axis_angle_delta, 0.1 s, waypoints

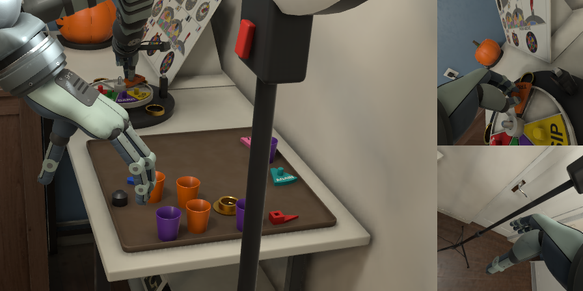R 426 -366 357, 0 0 -100, 100 0 0, 81, tips 13 -10 103, 18 89 104, 3 90 105, -11 90 102. L 249 667 68, 1 18 -98, 35 -92 -17, 4, tips 12 -31 104, 20 -48 105, 5 -46 105, -8 -36 47. Base. Camera 583 -973 707, -6 90 -44, 99 9 6

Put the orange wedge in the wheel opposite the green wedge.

right position: 0.0 0.0 0.0; rotation: 0.69 -0.71 0.12 0.1
left position: -0.2 -0.2 -0.5; rotation: -0.05 0.07 1.00 0.7; gripper: 0.0; thumb: 0.2 -1.3 -0.5; index: -0.1 0.7 -0.2; middle: 0.0 0.2 -0.1; ring: 0.0 0.1 0.1
base: 0.0 0.0 0.0
